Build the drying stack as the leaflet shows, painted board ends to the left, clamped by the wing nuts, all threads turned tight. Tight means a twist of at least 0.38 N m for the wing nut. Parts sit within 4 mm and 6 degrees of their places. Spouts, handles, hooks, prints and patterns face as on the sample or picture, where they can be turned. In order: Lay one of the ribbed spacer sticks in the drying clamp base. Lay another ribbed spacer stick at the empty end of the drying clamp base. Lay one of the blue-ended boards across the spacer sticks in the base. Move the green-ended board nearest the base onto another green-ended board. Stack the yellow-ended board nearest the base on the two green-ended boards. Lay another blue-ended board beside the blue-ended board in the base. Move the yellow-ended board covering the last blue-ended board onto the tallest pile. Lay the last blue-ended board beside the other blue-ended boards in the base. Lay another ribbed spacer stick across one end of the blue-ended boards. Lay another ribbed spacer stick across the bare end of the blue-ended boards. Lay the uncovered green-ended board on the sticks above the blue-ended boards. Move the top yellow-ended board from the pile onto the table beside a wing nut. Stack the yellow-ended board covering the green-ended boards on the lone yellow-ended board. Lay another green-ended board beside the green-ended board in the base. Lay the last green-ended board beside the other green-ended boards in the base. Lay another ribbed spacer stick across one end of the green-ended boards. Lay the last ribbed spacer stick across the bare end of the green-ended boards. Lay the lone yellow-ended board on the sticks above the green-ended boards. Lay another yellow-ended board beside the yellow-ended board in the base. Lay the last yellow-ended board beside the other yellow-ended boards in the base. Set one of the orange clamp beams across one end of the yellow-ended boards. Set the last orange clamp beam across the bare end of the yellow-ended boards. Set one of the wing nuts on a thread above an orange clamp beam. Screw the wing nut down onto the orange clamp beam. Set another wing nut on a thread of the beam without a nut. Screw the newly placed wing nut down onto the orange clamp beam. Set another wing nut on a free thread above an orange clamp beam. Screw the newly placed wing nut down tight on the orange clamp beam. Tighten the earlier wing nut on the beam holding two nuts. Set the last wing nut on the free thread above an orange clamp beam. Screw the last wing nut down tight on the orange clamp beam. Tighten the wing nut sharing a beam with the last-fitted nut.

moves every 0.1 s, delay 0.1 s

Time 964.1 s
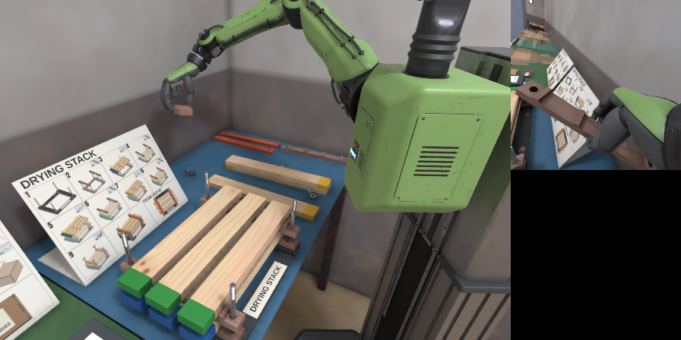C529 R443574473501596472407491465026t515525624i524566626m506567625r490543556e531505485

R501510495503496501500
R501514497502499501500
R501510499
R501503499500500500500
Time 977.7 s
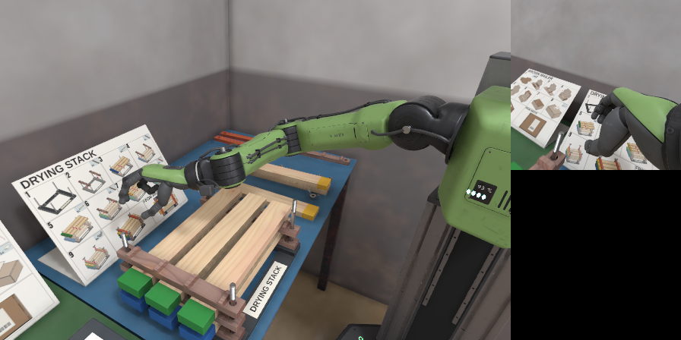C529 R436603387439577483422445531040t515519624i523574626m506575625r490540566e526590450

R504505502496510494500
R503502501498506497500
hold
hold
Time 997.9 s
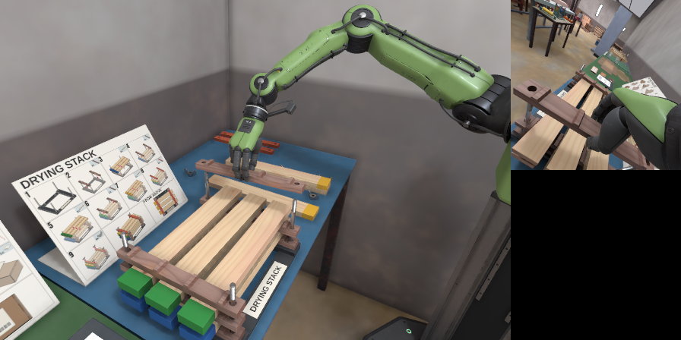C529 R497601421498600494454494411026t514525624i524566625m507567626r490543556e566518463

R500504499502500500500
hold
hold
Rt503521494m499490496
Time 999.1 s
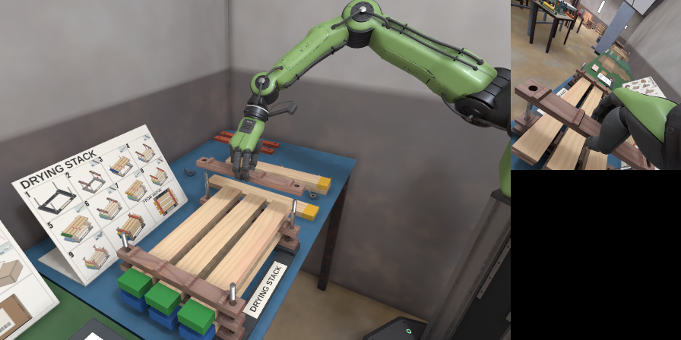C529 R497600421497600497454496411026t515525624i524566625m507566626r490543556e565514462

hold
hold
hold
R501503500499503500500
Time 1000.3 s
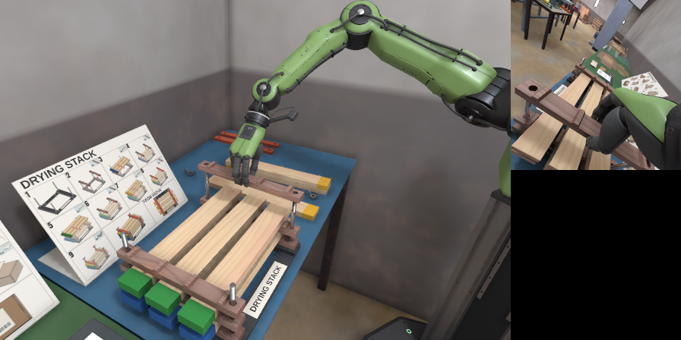C529 R497604421497600499450498413026t515525624i524566625m507566626r490543556e565515461

Rt504521494
hold
hold
R500500499501499499500
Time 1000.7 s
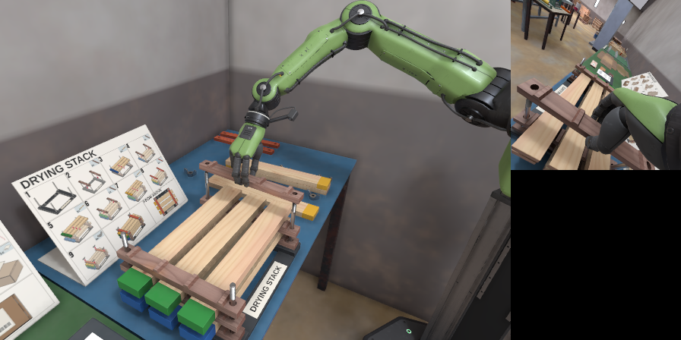C529 R497604421497600499450498413026t516525624i524566625m507566625r490543556e565515461

R500500498502499498500
R500500498502499499500
hold
hold
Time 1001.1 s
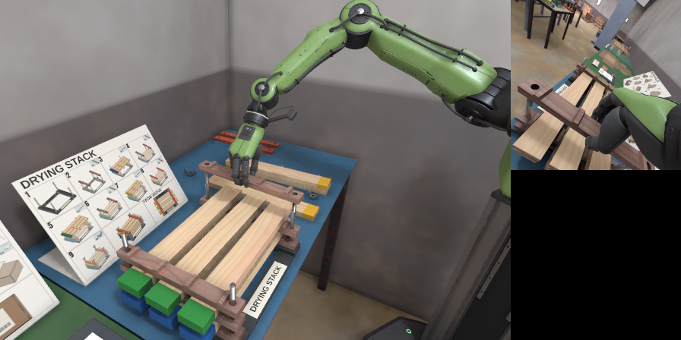C529 R497604421499600501451500413026t516525624i524566625m507566625r490543556e564515460

Rt501522494
hold
hold
R500499500502498499500
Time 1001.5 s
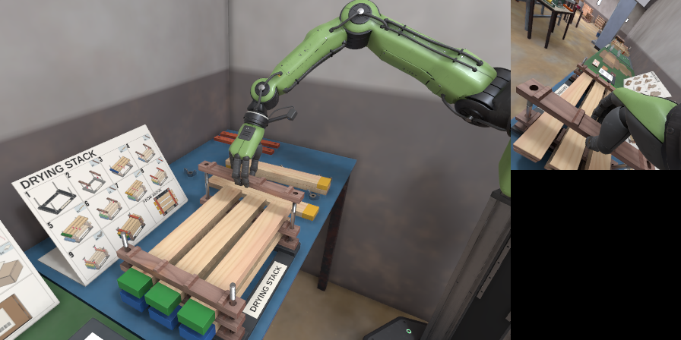C529 R497605421499600501451500413026t515525624i524566625m507566625r490543556e564515460

R500499500503496498500
hold
R500499500501499500500
hold
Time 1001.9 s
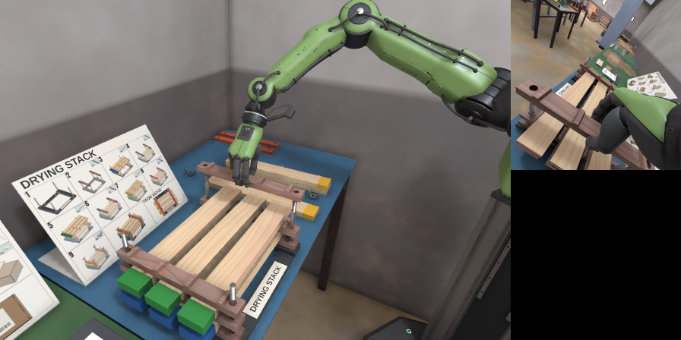C529 R497604421501600504455504411026t515525624i524566625m507566625r490543556e562514457

hold
hold
R500500499
hold
hold
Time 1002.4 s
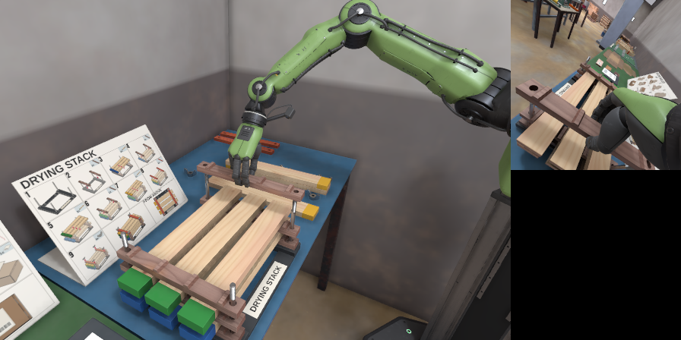C529 R497604421500600504455504411026t515525624i524566625m507566625r490543556e562514457

R501499500499501500500
R501499499498503501500
hold
hold
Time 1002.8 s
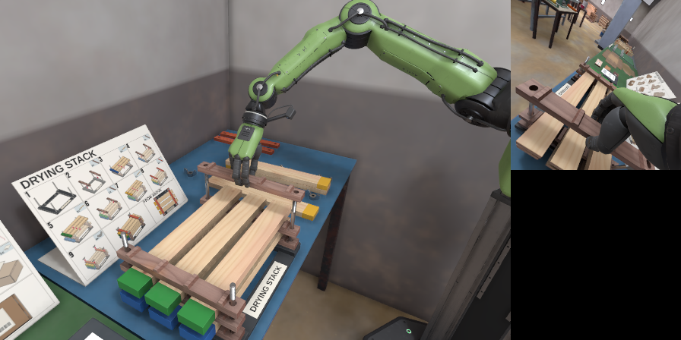C529 R497605421500600502453502412026t515525624i524566625m507566625r490543556e563514458

hold
R500500500
R500504500e500504499
R500509500e500509499
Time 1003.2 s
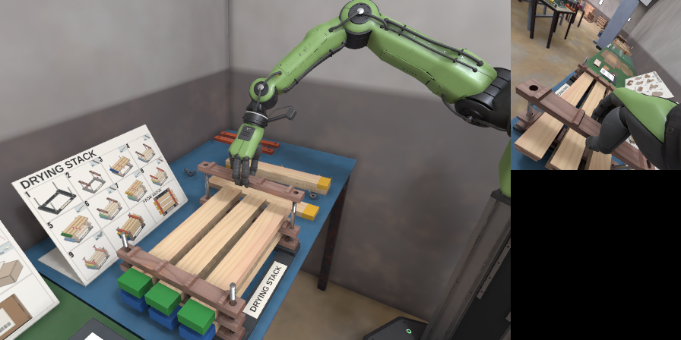C529 R497605421500600502453502412026t515525624i524566625m507566625r490543556e563515459

R500511500e500511499
R500507500e500508499
hold
hold
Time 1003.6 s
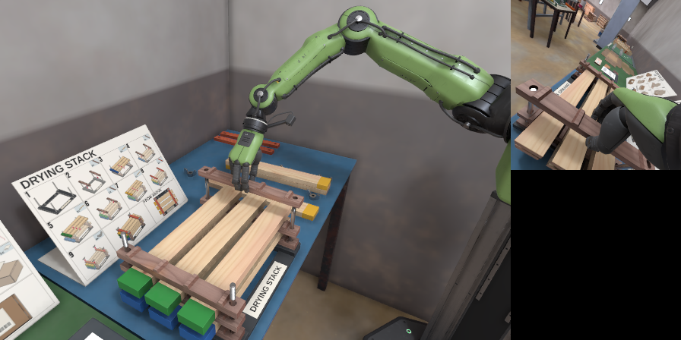C529 R497609421500600502453502412026t515525624i524566625m507566625r490543556e563518459

hold
R500503499e500503499
R500510499e500511499
R500518500e500518499
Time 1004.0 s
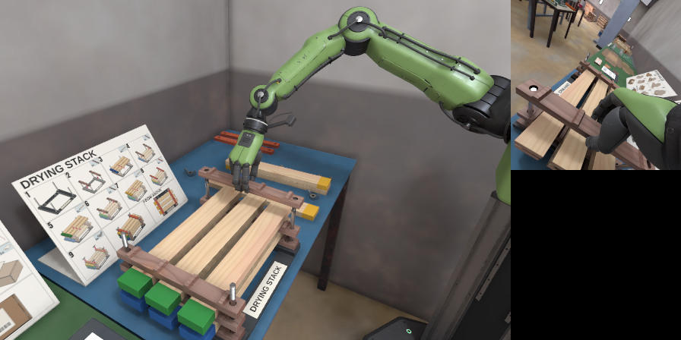C529 R497610421500600502453502412026t515525624i524566625m507566625r490543556e563519459

R500524500e499522499
R500525500e499523499
R500521499e500522499
R499514499e500517499
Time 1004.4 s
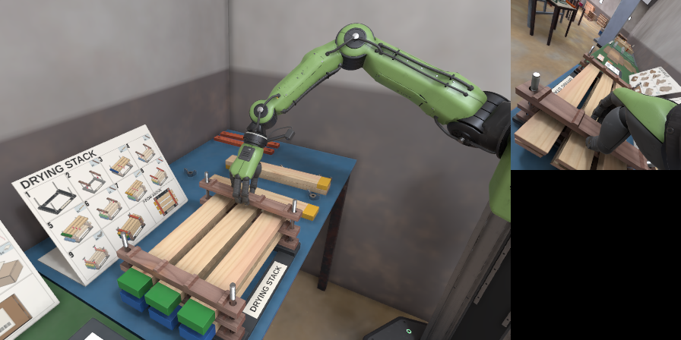C529 R497620421500600503452502412026t515525624i524566625m507566625r490543556e563528459

hold
R500500500
hold
hold
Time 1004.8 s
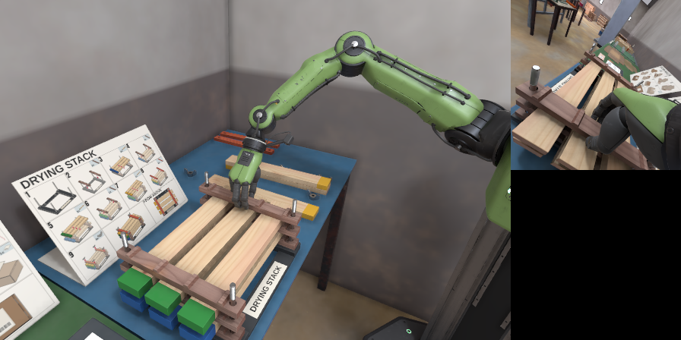C529 R497622421500600502453502412026t515525624i524566625m507566625r490543556e563532458

hold
Rt501516496i499491498m499494498
Rt500505499i500498499m500498499
Rt500499500i500501500m500501500
Rt500498500i500502500m500502500
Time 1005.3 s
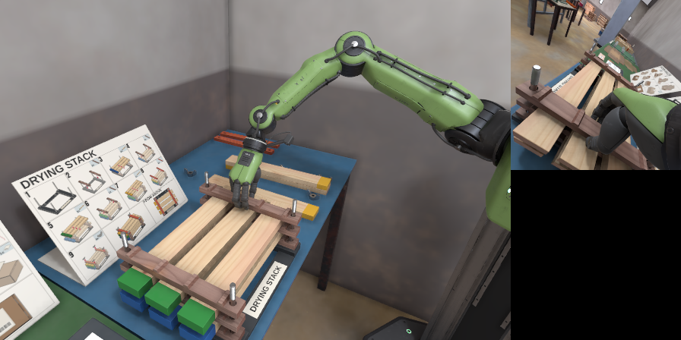C529 R497622421500600502453502412027t515525624i524566626m506567626r490543556e563532459

Rt500497500i500503500m500503500
Rt500496500i500505500m500505500
Rt500495500i500507500m500506500r500498505
Rt500497500i500505500r500497506
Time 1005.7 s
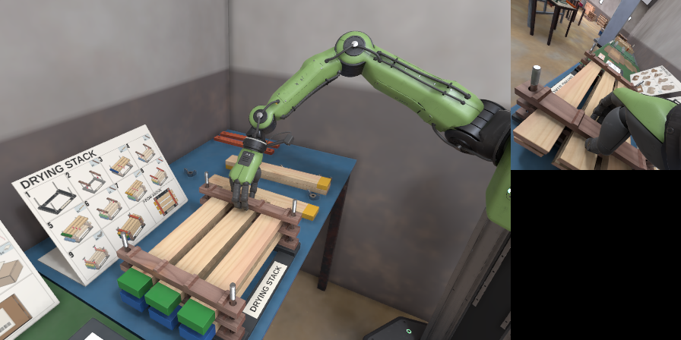C529 R497622421500600502452502412034t515521624i524570625m507570626r490543556e563532459

Rt500499500r500498508
hold
Rr500500504
hold
